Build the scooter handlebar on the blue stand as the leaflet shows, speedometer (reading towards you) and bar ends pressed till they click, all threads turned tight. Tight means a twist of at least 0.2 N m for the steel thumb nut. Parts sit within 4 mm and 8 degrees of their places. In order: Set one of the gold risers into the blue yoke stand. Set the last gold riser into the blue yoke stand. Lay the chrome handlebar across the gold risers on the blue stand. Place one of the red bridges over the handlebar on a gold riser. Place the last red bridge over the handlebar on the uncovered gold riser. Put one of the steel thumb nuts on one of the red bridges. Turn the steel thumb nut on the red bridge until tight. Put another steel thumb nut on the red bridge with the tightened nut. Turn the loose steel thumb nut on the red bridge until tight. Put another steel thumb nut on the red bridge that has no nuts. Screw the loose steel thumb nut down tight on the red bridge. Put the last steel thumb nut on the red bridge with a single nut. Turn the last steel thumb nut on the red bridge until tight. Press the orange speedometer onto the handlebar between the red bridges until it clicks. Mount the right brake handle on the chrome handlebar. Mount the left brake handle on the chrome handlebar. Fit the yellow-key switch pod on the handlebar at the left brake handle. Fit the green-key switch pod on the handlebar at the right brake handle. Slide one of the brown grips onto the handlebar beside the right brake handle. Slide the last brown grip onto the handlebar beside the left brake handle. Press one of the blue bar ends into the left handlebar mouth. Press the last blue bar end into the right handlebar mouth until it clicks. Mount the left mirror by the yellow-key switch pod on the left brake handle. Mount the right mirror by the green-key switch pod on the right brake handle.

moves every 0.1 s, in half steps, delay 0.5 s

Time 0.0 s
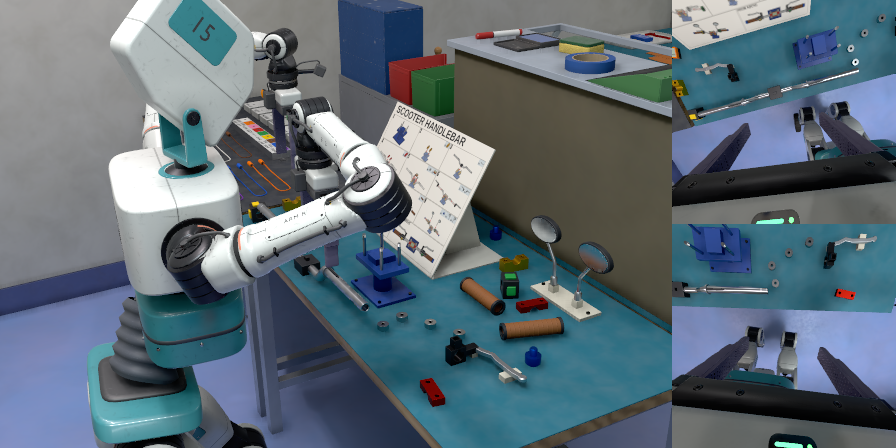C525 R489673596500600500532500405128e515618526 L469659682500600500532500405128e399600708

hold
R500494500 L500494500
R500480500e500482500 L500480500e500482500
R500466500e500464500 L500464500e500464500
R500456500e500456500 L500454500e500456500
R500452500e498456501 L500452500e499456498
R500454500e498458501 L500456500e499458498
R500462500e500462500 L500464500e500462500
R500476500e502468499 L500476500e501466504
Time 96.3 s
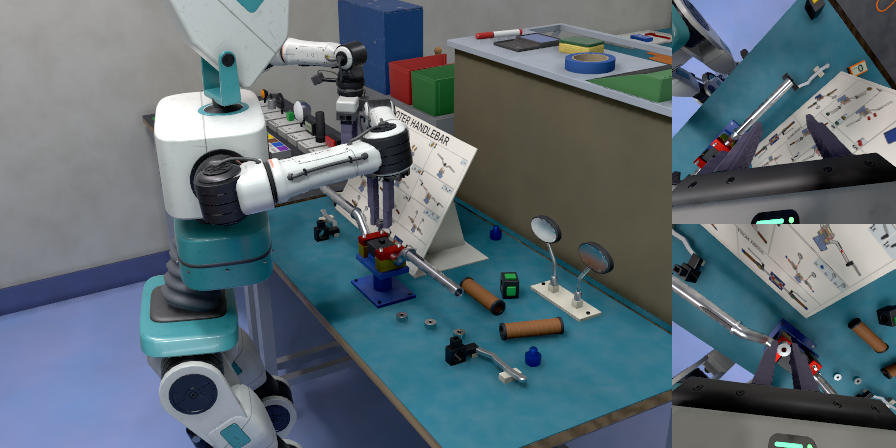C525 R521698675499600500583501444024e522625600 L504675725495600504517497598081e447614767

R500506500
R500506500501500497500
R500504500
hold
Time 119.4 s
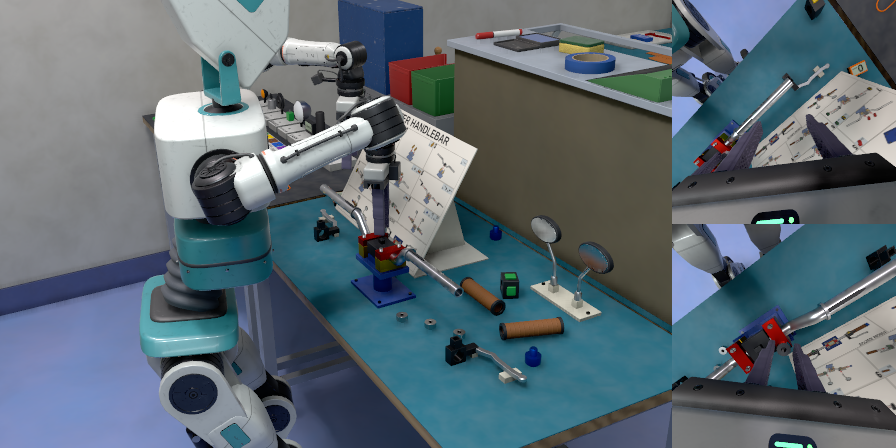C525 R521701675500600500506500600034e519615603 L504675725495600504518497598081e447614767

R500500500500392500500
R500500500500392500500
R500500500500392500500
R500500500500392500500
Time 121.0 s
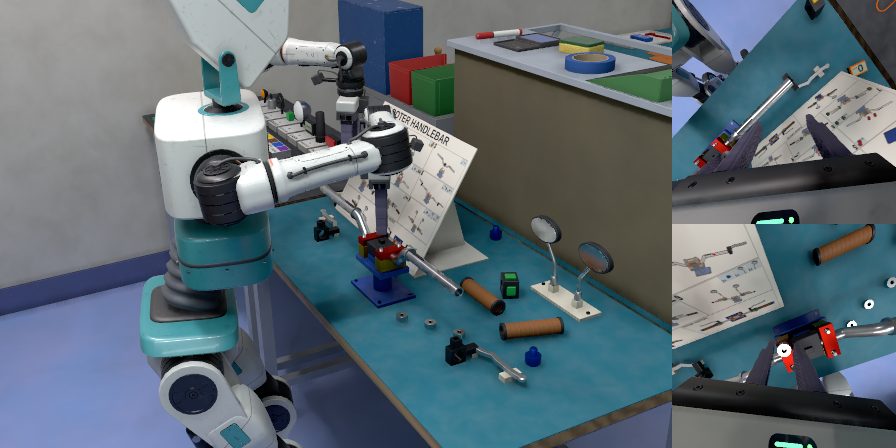C525 R521701675500600501501501400034e522625600 L504675725495600504517497598081e447614767

R500500500500542500500
R500500500500586500500
R500500500500606500500
R500502500500608500500e498486501
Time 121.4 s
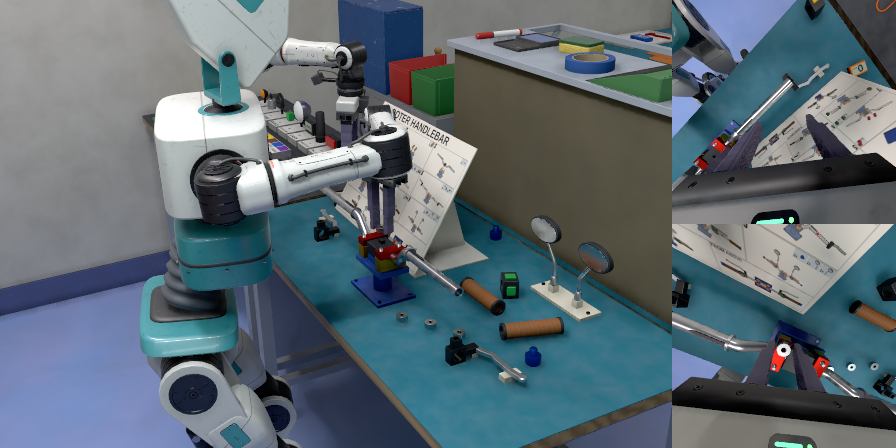C525 R521701675500600500577500436024e522627600 L504675725495600504518497598081e447614767

R500502500500608500500
R500502500500608500500
R500502500500608500500
R500502500500608500500
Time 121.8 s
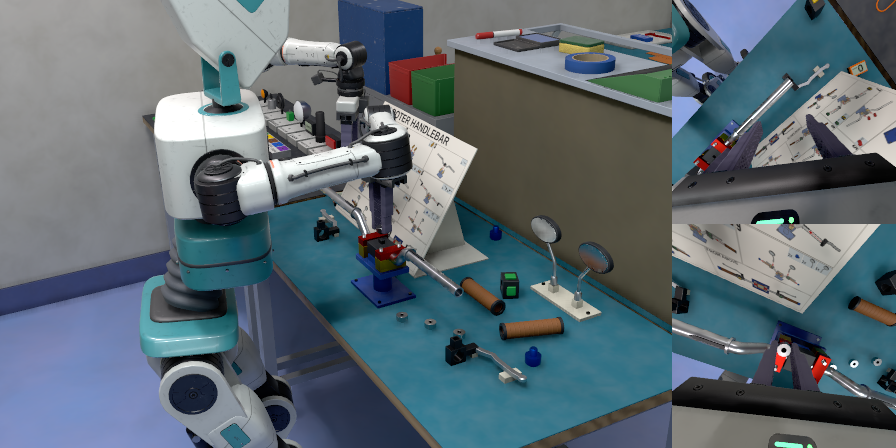C525 R521701675500600500545500411024e522627600 L504675725495600504518497598081e447614767

R501502502500608500500
R501502502500608500500
R501502502500610500500
R501502502500610500500
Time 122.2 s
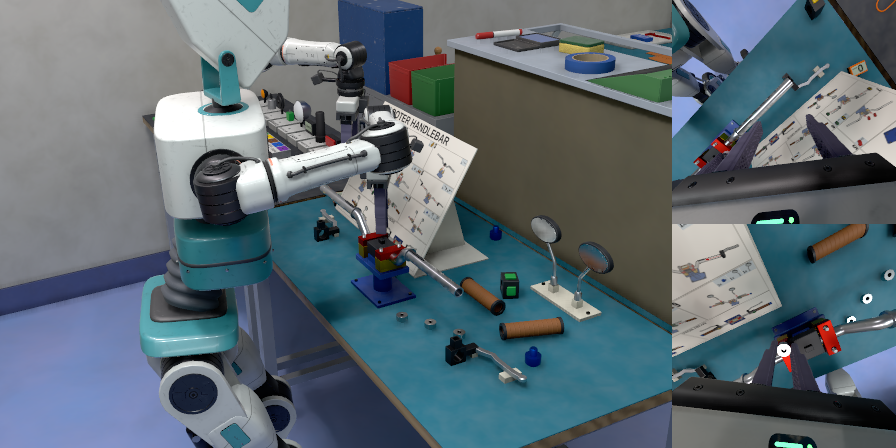C525 R521701675500600500475500403024e522624601 L504675725495600504518497598081e447614767

R501502502500608500500e495482504
R501502504502608499500
R501502504502608499500
R503502503500608500500
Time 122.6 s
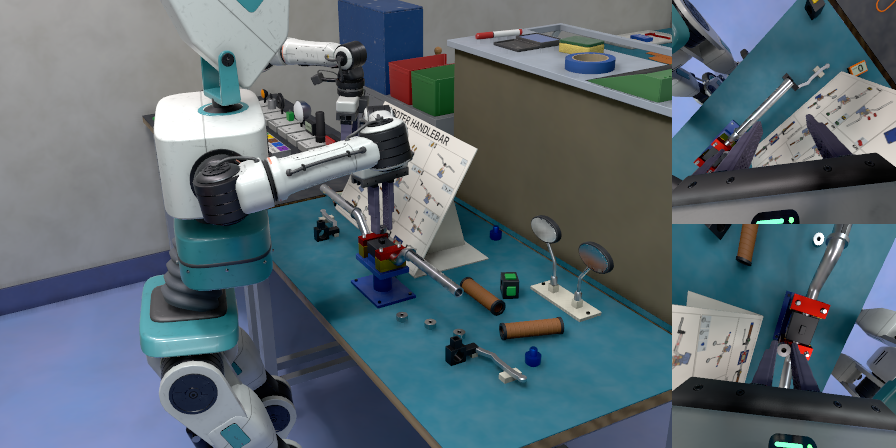C525 R521701675500600500407500462024e521622601 L503675725495600504518497598081e447614767

R503502503500608500500
R503502503502608499500
R503502501501610497500
R503502501501610497500
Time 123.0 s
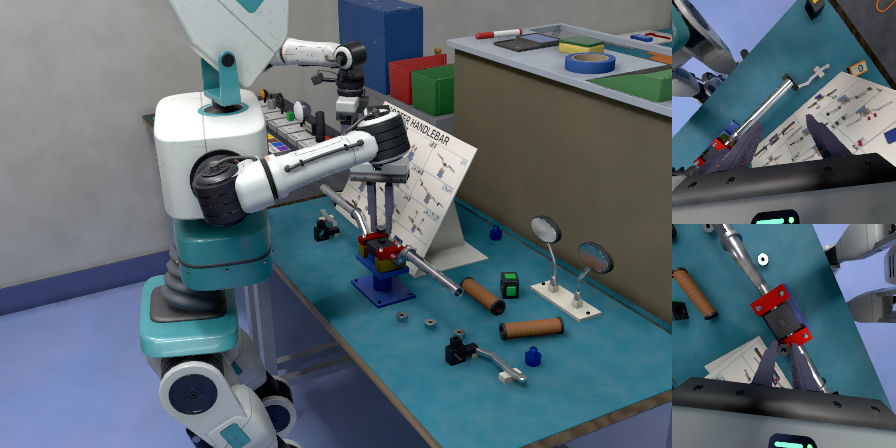C525 R521701675500600500406500534024e521619601 L503675725495600504517497598081e447614767

R504502501500608500500
R504502501500608500500
R504502501499608498500
R504502501499608498510
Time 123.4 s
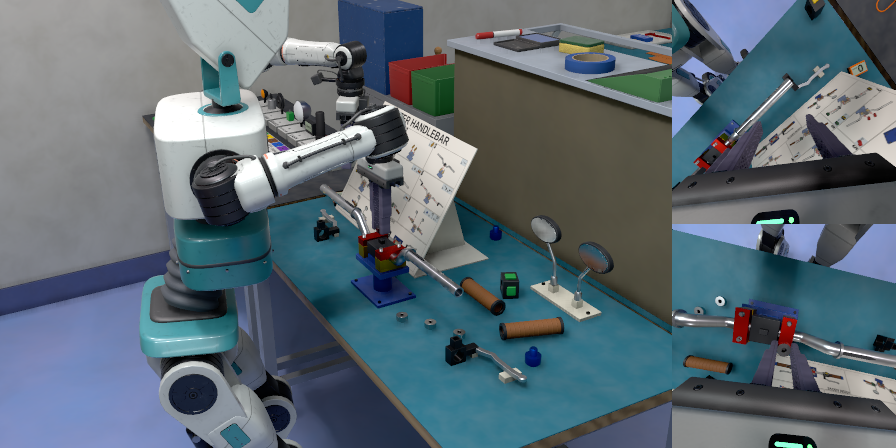C525 R521701675500600500461500592024e520617602 L503675725495600504517497598081e447614767

R504502499499608498500e488474508
R504502499500602500500
R504502499500564500500
hold
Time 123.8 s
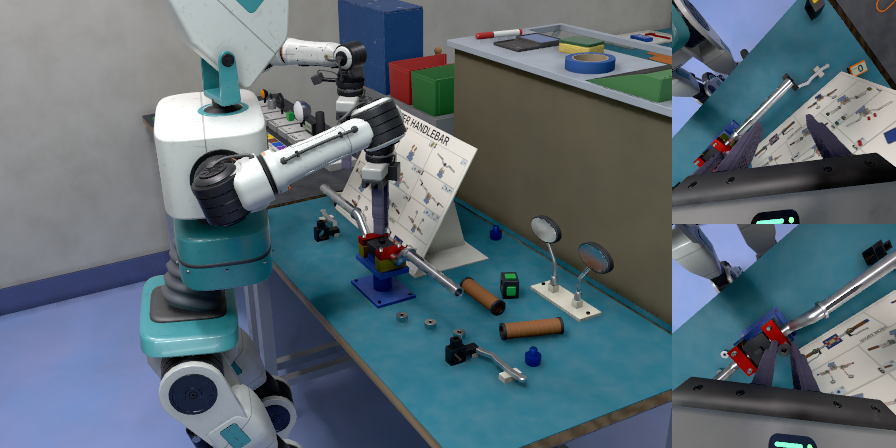C525 R521701675500600500542500591024e519613603 L503675725495600504517497598081e447614767

R500498500499502498500
hold
hold
hold
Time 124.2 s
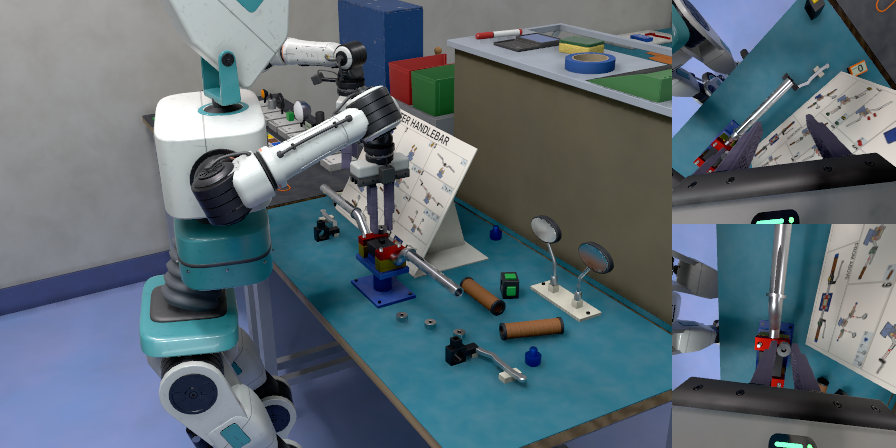C525 R521701675500600500594500533033e516609605 L503675725495600504518497598081e447614767

R498500501500452500500
R498500501500404500500
R500500500500390500500
R500500500500390500500
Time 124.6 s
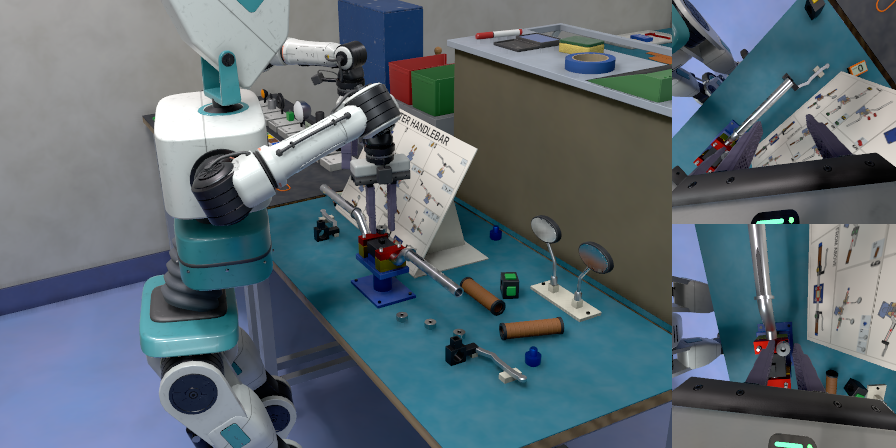C525 R521701675501600500597499523034e516608605 L504675725495600504518497598081e447614767

R500502500500388500500
R500502500500388500500
R500500500500388500500
R500500500500388500500
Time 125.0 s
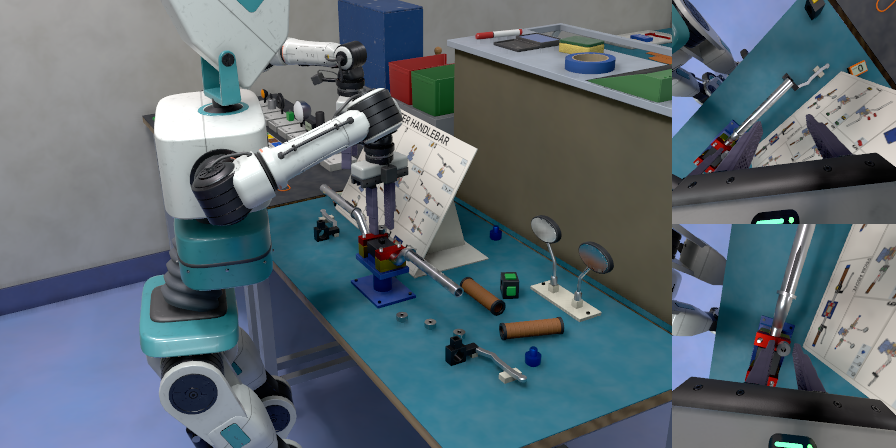C525 R521701675500600500576499565034e517610604 L504675725495600504518497598081e447614767

R500500500500390500500
R500500500500390500500
R500500500500388500500
R500500500500388500500
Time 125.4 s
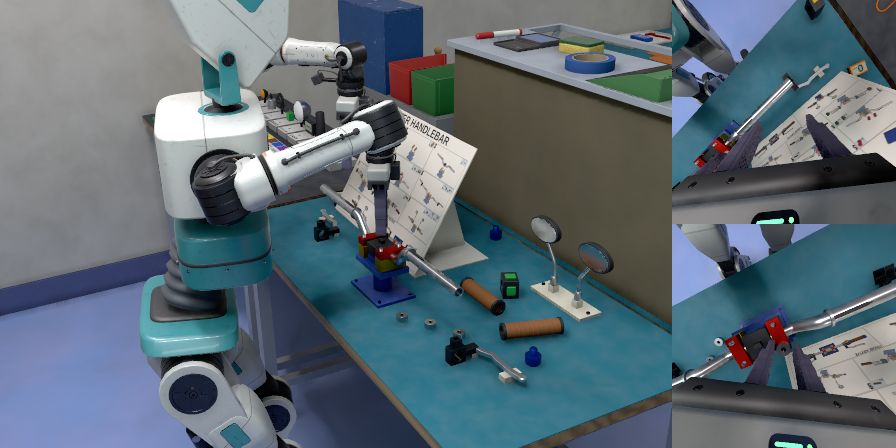C525 R521701675500600500491500600034e520616602 L504675725495600504517497598081e447614767

R500500500500388500500
R500500500500388500500
R500500500500388500500
R500500500500390500500
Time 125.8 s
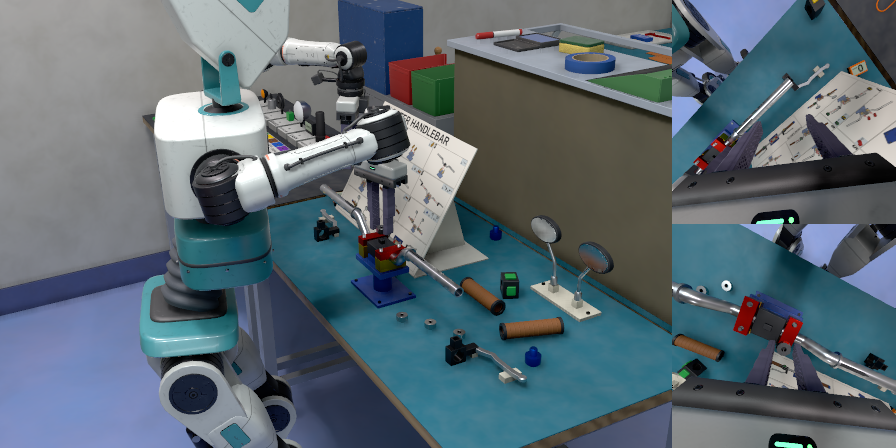C525 R521701675500600500419500558034e521620601 L504675725495600504517497598081e447614767

R500500500500390500500e501506497
R500500500500388500500
R500500500500388500500
R500500500501388502500
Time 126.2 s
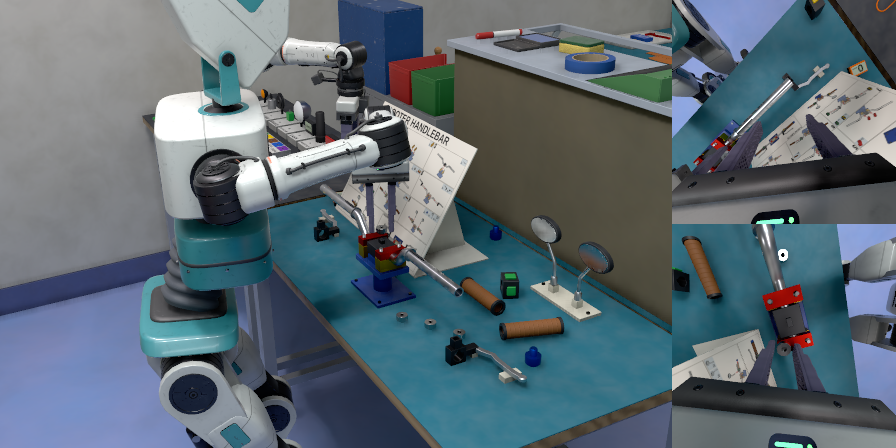C525 R521701675500600500401500487034e521622601 L504675725495600504517497598081e447614767

R500500500501388502500
R500500500500388500500
R500500500499388498500
R500500500500390500466
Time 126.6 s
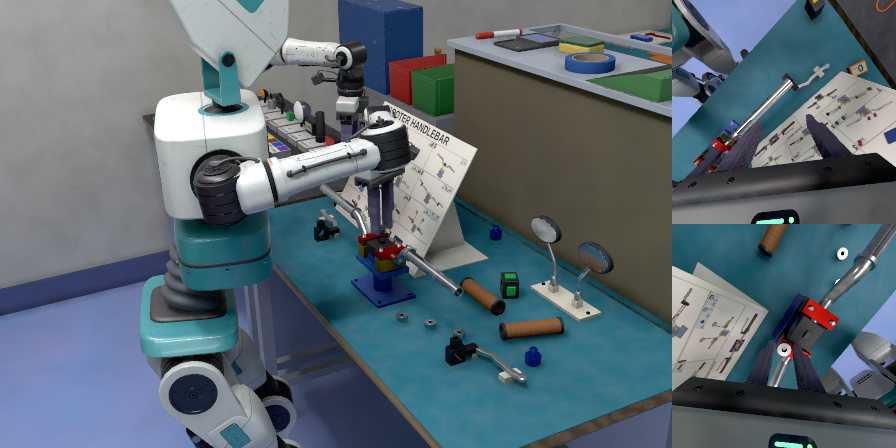C525 R521701675500600500453500412034e522625601 L504675725495600504517497598081e447614767

R500500500500390500500
R500502500500396500500
R500502500500434500500
R500500500500486500500
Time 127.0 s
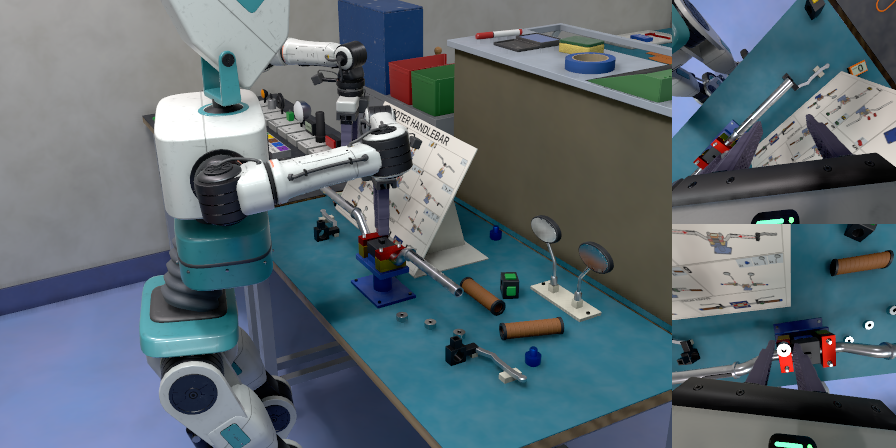C525 R521701675500600500536500407034e522627600 L504675725495600504518497598081e447614767

R500498500500544500500
R500498500500588500500e499488503
R500498500500604500500
R500498500500608500500
